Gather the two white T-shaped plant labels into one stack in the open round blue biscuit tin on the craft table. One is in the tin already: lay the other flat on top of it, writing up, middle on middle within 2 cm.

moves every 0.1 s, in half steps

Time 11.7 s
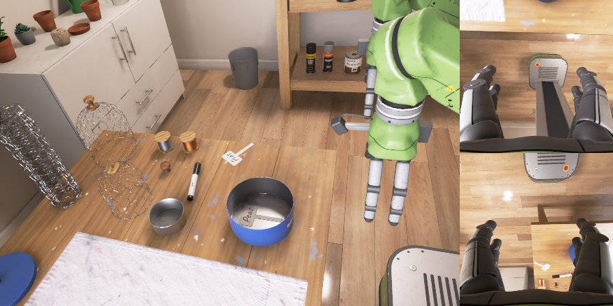C542 R568614416500600500471500404126t518426647i518574647m482574647r482426647e640580411 L549614350500600500529500596126t518574647i518426647m482426647r482574647e613578316

R502500499 L502500499
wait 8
R494498502500498500500
R458500508499486503500t500506500i500494500m500494500r500506500
R420502516500474507500t500512500i500489500m500489500r500511500
R403502520498468508500t500511500i500489500m500489500r500511500
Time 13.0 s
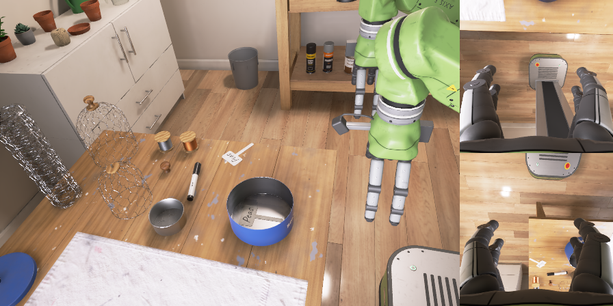C542 R559615418498600500481499402118t518433647i518567647m482567647r482433647e632580412 L550614350500600500529500596126t518574647i518426647m482426647r482574647e613578316

R399502520498468508500t500509499i500490499m500490499r500510499
R399502520499468510500t500506500i500489500m500489500r500511500e418496513
R400500519498466511500t500505500i500489500m500489500r500511500e423490514
R402500518498466511500t500505500i500488500m500488500r500512500
R402500521499468510500t500507499i500489497m500489497r500511497
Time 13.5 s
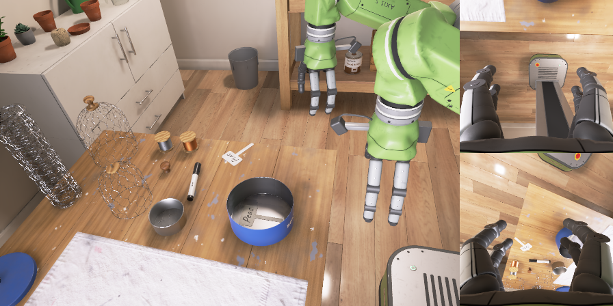C542 R531616423492600496512497401089t518445647i518550647m482550647r482450647e608578416 L549614350500600500529500596126t518574647i518426647m482426647r482574647e613578316

R400500519500468512500t500508500i500489493m500489493r500511493
R400500519499468513500t500508500i500487486m500487486r500513486
R402502521498468511500t500509497i500488487m500488487r500512487
R400500522498466511500t500509493i500489491m500489491r500511491
R400500519498466511500t500509490i500490497m500490497r500510497
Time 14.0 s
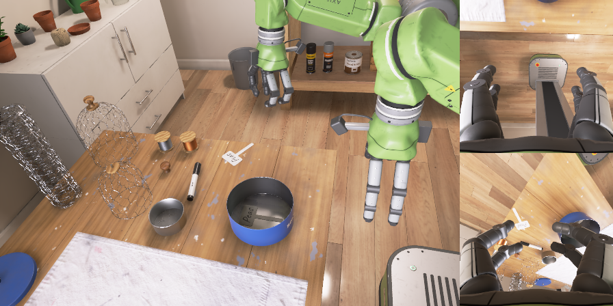C542 R503617429487599490542497409055t518459643i518530632m482530632r482470632e585572421 L549614350500600500529500596126t518574647i518426647m482426647r482574647e614578316

R403500520500468512500t500511487i500490499m500490499r500510499
R409500518500472512500t500511491i500488500m500488500r500512500
R418500517499474510500t500508495i500495500m500495500r500505500
R439500513498480508500t500506499i500495500m500495500r500505500
R472498504t500505500
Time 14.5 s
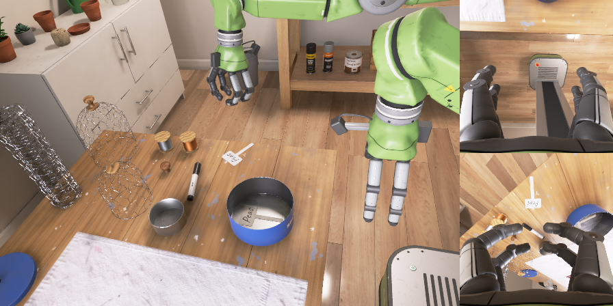C542 R480617433484598485564499423028t518474631i518518631m482518631r482482631e566554427 L549614350500600500529500596126t518574647i518426647m482426647r482574647e614578316

R496498500500498504500t500507500
Rt500507500
Rt500506500
Rt500501499i500498499m500498499r500502499
Rt500503498i500493497m500493497r500507497
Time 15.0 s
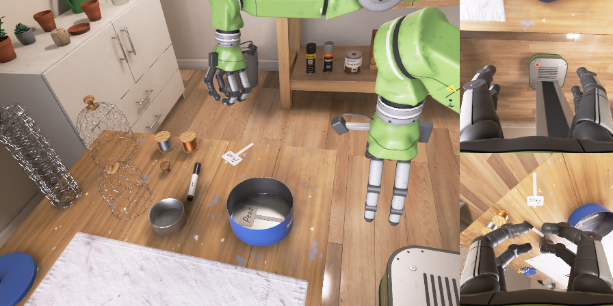C542 R479617433483597485565500424017t518482631i518515631m482515631r482485631e566554427 L550614350500600500529500596126t518574647i518426647m482426647r482574647e614578316

Rt500501500i500499500m500499500r500501500
R503498498t500502501i500502501m500502501r500498501
hold
hold
hold
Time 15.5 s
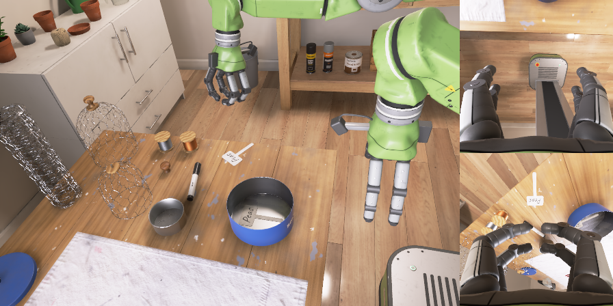C542 R479617433483597485565500424014t518484631i518515631m482515631r482485631e566555427 L549614350500600500529500596126t518574647i518426647m482426647r482574647e614578316

hold
R503504501 L503504501
R504514500e498512501 L503514501e498516501
R504526500e498526501 L502526499e497528502
R504536500e497534499 L502536499e498538501
R502544499e497538499 L502546499e498544501
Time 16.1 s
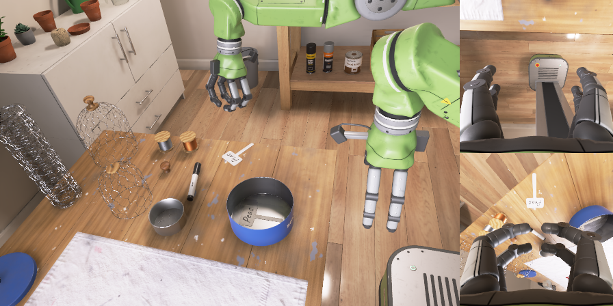C542 R479623433483597485565500424015t518484631i518515631m482515631r482485631e566560427 L550620350500600500529500596126t518574647i518426647m482426647r482574647e614584316

R502548499e497542499 L500548500e498548501
R503544501e497542499 L502546499e498546501
R503538501e498542501 L503542501e498544501
R504542500e498542501 L503542501e498544501
R504538500e497540499 L502538499e497540502
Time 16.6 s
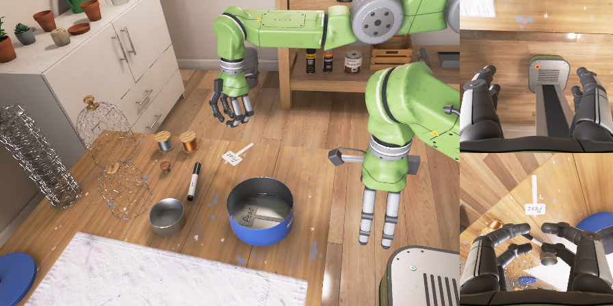C542 R479636433483597485565500424015t518484631i518515631m482515631r482485631e566572427 L549633350500600500529500596126t518574647i518426647m482426647r482574647e614597316

R503538501e497538499 L502538499e498540501
R502538499e497538499 L503540501e498542501
R502538499e497538499 L503540501e498542501
R502540499e497540499 L502542499e498542501
R504542500e498542501 L502542499e498544501
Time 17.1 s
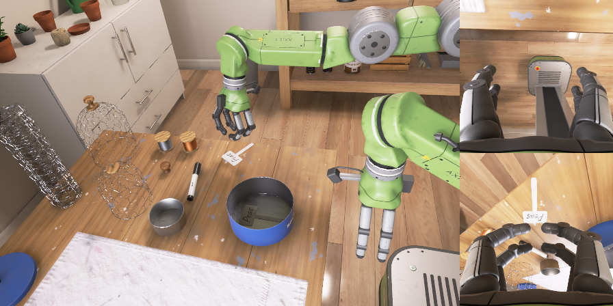C542 R479646433483597485565500424015t518484631i518515631m482515631r482485631e566584427 L550643350500600500529500596126t518574647i518426647m482426647r482574647e614608316

R504540500e500540500 L502540499e497542502
R503536501e498538501 L502536499e497538502
R503538501e497538499 L503538501e498540501
R502536499e497538499 L503538501e498538501
R502528499e497534499 L500528500e497532502
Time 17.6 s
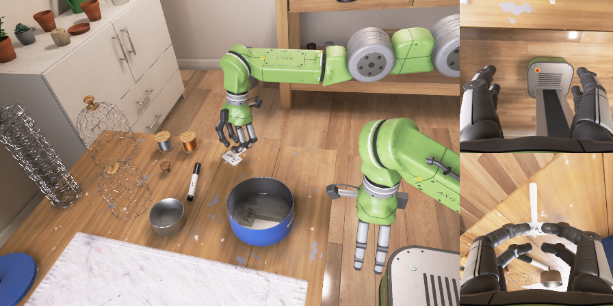C542 R479658433483597485565500424015t518484631i518515631m482515631r482485631e566595427 L550655350500600500529500596126t518574647i518426647m482426647r482574647e614619316

R503514498e497524499 L502516499e496522500
R504504500 Le497510502
hold
hold
hold
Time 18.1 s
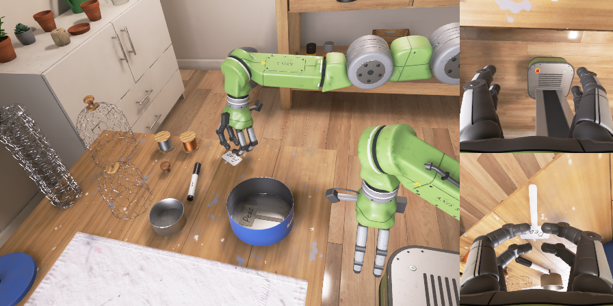C542 R479661433483597485565500424015t518484631i518515631m482515631r482485631e566599427 L550658350500600500529500596126t518574647i518426647m482426647r482574647e614622316

hold
R502502499
R500506500
R500508500
R501510502
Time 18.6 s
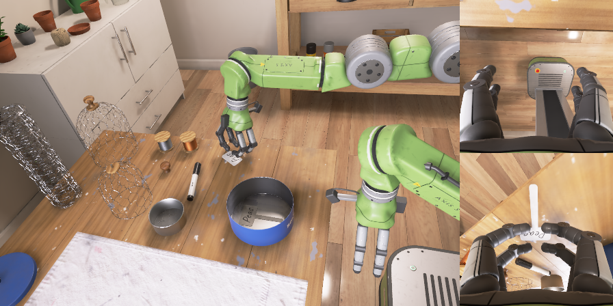C542 R479663433483597485565500424015t518484631i518515631m482515631r482485631e565598427 L550658350500600500529500596126t518574647i518426647m482426647r482574647e614622316

R501510502
R501510502500502500500
R501508502
R503508501
R503510498
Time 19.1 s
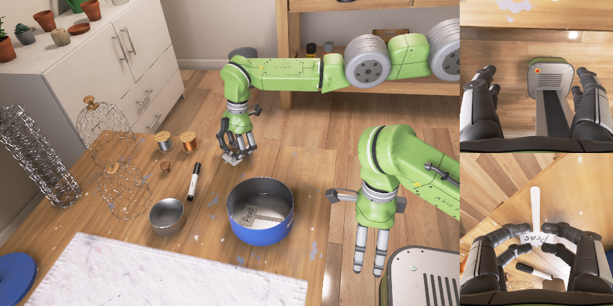C542 R478666434483597485564500423015t518484631i518515631m482515631r482485631e565598427 L550658350500600500529500596126t518574647i518426647m482426647r482574647e614622316

R503508498
R503508501
R503510501
R504498500
hold
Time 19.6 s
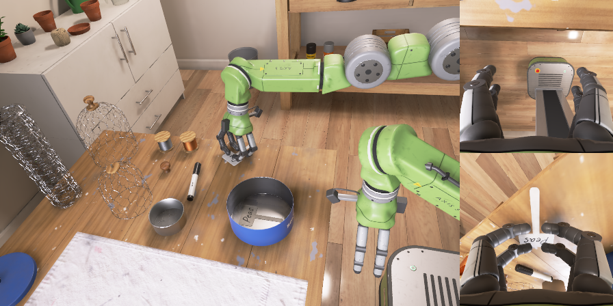C542 R479666434483597485564500423014t518485631i518515631m482515631r482485631e565598427 L550658350500600500529500596126t518574647i518426647m482426647r482574647e613622316

hold
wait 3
Rt500503500i500497500m500497500r500503500
Rt500505500i500495500m500495500r500505500
Ri500495500m500495500r500505500
Rt500504500i500495500m500495500r500505500
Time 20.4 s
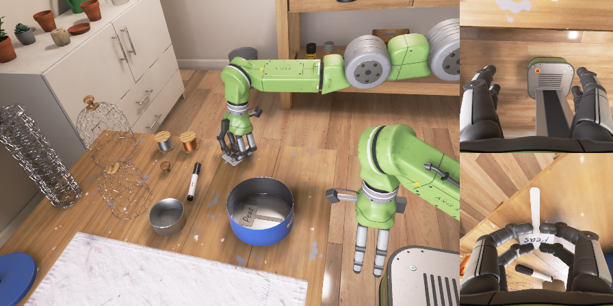C542 R478666434483597485564500423006t518489630i518511631m482511631r482489631e565599427 L550658350500600500529500596126t518574647i518426647m482426647r482574647e614622316

Rt500503500i500495500m500495500r500505500
Rt500498500i500500499m500495500r500505500
Rt500500499i500498499m500499499r500501499
Rt500503498i500495497m500497497r500503497
R502496499t500504498i500494497m500496497r500504497
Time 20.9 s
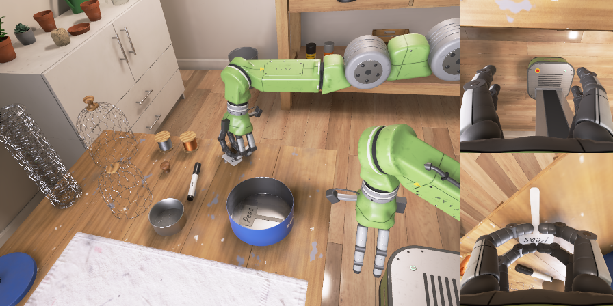C542 R478666434483597485564500423005t518489630i518511631m482507630r482493630e565598427 L550658350500600500529500596126t518574647i518426647m482426647r482574647e613622316

R503484493500502500500
R505470482501508502500i500493497
R511458457501520502500
R514452434500530500500
R515448424499534498500
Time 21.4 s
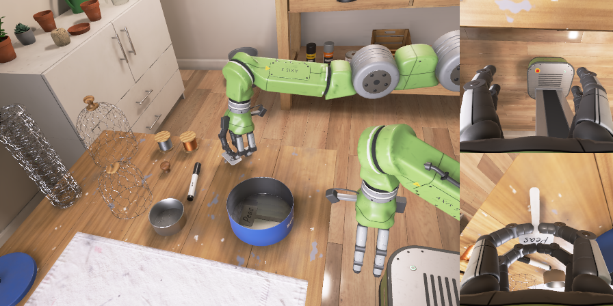C542 R479659427481597488556501417005t518489631i518510631m482506629r482494629e569603421 L550658350500600500529500596126t518574647i518426647m482426647r482574647e614622316

R515448424499536498500
R513450425500536500500
R516454425500536500500
R516462425501536497500
R516470425499536498500
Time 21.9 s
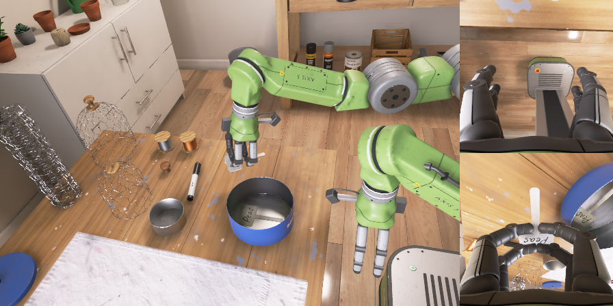C542 R484646404478597496521500402005t518489631i518510631m482506629r482494629e572605409 L550658350500600500529500596126t518574647i518426647m482426647r482574647e613622316

R516480425500536500500
R518490424500536500500
R518496424500536500500
R518502429499534498500
R515504435499530498500
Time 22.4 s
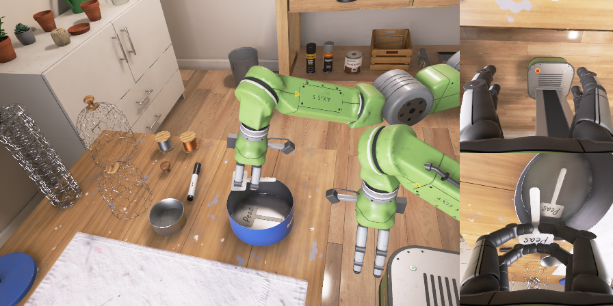C542 R488643384478598503486500401005t518489631i518510631m482506629r482494629e574606397 L550658350500600500529500596126t518574647i518426647m482426647r482574647e613622316

R515502445500526500500
R512502464500518500500
R507500481498510501500
R505498492498504501500
hold
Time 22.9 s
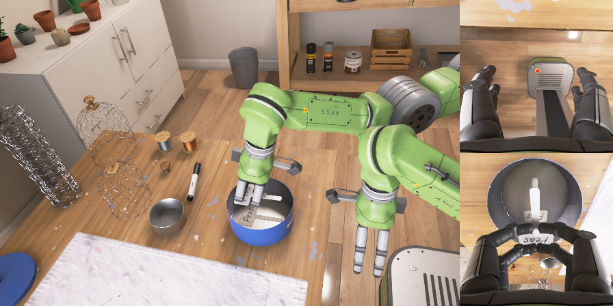C542 R490644375479597506472500404005t518489631i518510631m482506629r482494629e574606391 L550658350500600500529500596126t518574647i518426647m482426647r482574647e613622316

R501498502500500500500
hold
R503498501
R503502501
R500526504
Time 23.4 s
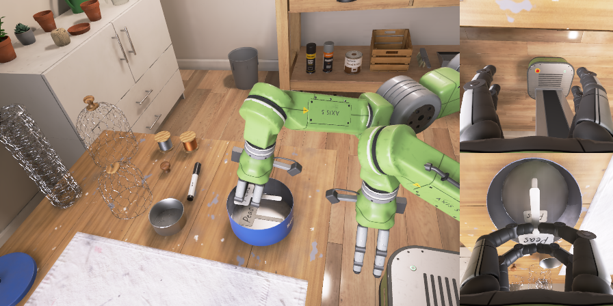C542 R490644375479597507472500404005t518489631i518510631m482506629r482494629e574606391 L550658350500600500529500596126t518574647i518426647m482426647r482574647e613622316

R499550506
R499560506
R499560503
R503554501
R503542501
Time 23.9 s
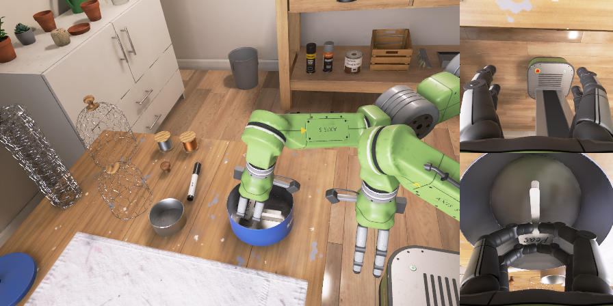C542 R489659375479598507472500404005t518489631i518510631m482506629r482494629e575612392 L549658350500600500529500596126t518574647i518426647m482426647r482574647e613622316

R504530502
R503518501
R503510501
hold
hold
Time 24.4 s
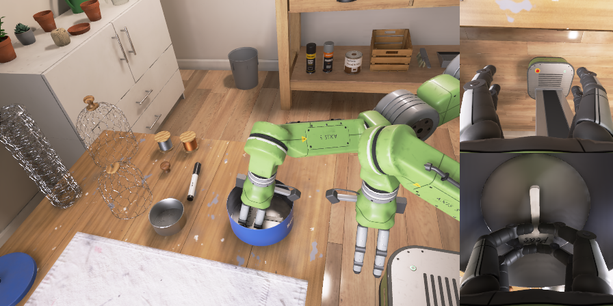C542 R489665375479598506472500404005t518489631i518510631m482506629r482494629e576615392 L550658350500600500529500596126t518574647i518426647m482426647r482574647e613622316

hold
hold
hold
R502496503
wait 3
Rt500502499i500497498m500498499r500502499
R501500502t500499500i500499500m500499500r500501500
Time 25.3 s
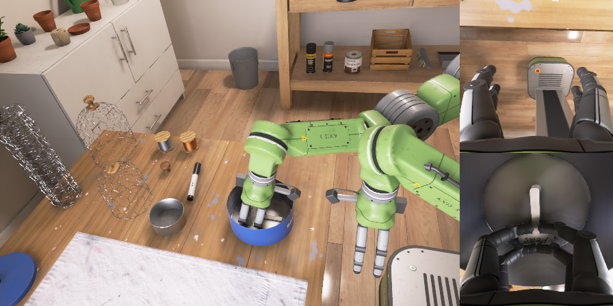C542 R489664376479597506472500404005t518489631i518510631m482506629r482494629e576615392 L550658350500600500529500596126t518574647i518426647m482426647r482574647e613622316

Ri500501500m500501500r500499500
R503494501t500498500i500502500m500502500r500498500
R502478499t500496500i500505500m500506500r500494500
R502460499500502500500t500497500m500506501r500494501
R503438501t500499500m500505501r500495501
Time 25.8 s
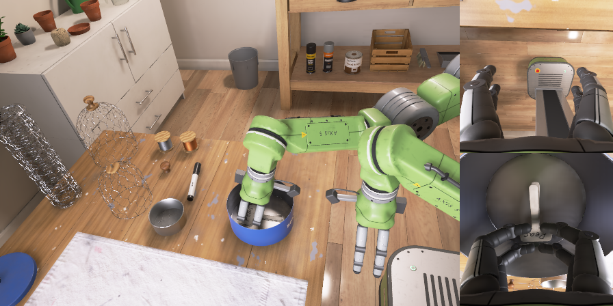C542 R489660375479597507471500404012t518485631i518514631m482511630r482489630e576613392 L549658350500600500529500596126t518574647i518426647m482426647r482574647e613622316

R506424501
R512416504m500502500r500498500
R520422506500500500500
R517452504
R508482502
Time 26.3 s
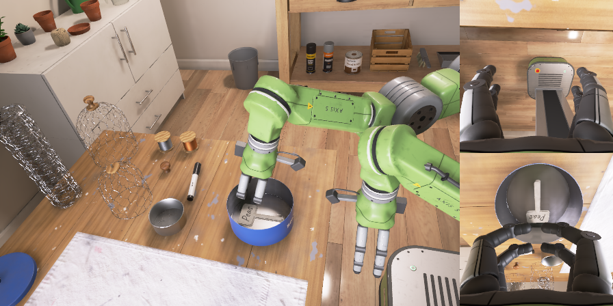C542 R492641376478597506471500404013t518485631i518515631m482514631r482486631e575607392 L550658350500600500529500596126t518574647i518426647m482426647r482574647e613622316

hold
hold
hold
hold
R530476509t500495499i500505499m500505500r500495500
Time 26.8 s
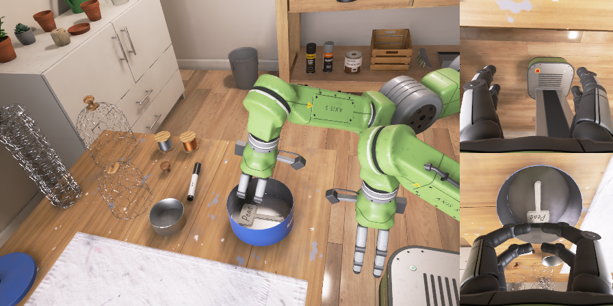C542 R492641376479597507471500404013t518485631i518515631m482515631r482485631e575606392 L549658350500600500529500596126t518574647i518426647m482426647r482574647e613622316

R557456515t500489501i500510499m500511500r500489500
R562454515t500485500i500515500m500515500r500485500
R554460513500498500500t500484504i500517506m500518506r500482506
R535474510t500486510i500518514m500518513r500482513
R519486507t500484514i500519514m500518514r500482514e513484506 Le498502501
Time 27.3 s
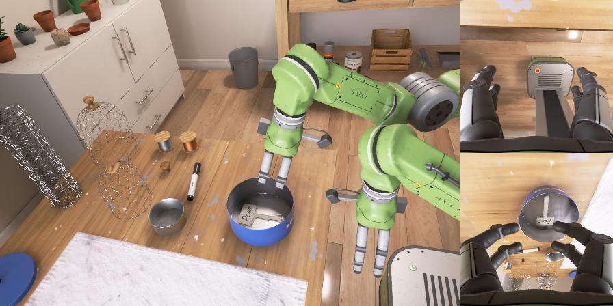C542 R505631379477597506472499404055t518465636i518536638m482536637r482464637e584607394 L550658350500600500529500596126t518574647i518426647m482426647r482574647e613622316

R509494503t500484510i500514508m500513508r500487508
Ri500511503m500511504r500489504
Ri500506501
Rt500498500
Rt500498500r500499500
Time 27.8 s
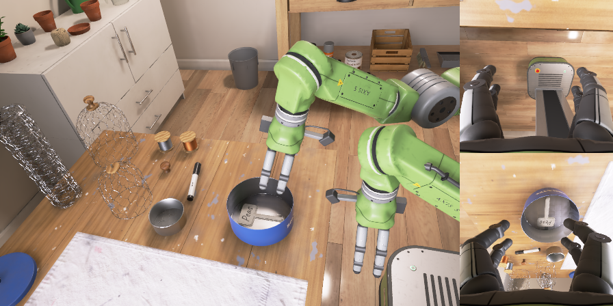C542 R506630380478597506472500404087t518449646i518553646m482553647r482447647e585605395 L550658350500600500529500596126t518574647i518426647m482426647r482574647e613622316

hold
hold
hold
hold
hold
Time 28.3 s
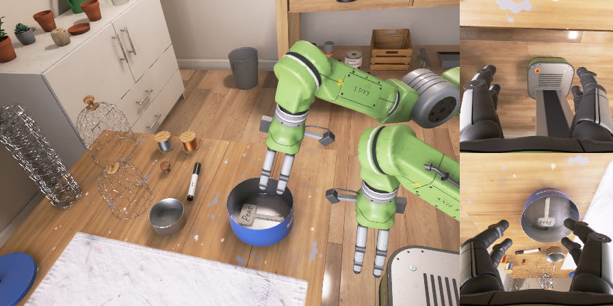C542 R506630380478597506472500404089t518448646i518553646m482553647r482447647e585605395 L550658350500600500529500596126t518574647i518426647m482426647r482574647e613622316

hold
hold
hold
hold
hold
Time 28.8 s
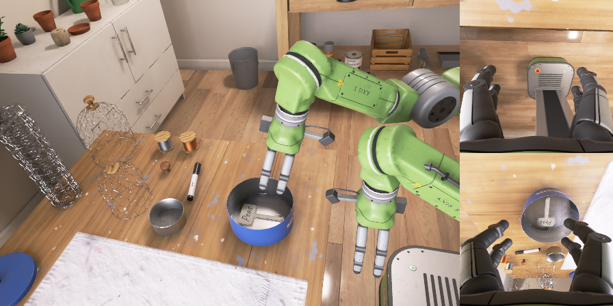C542 R506630380478597506472500404089t518448646i518553646m482553647r482447647e585605395 L550658350500600500529500596126t518574647i518426647m482426647r482574647e613622316

done
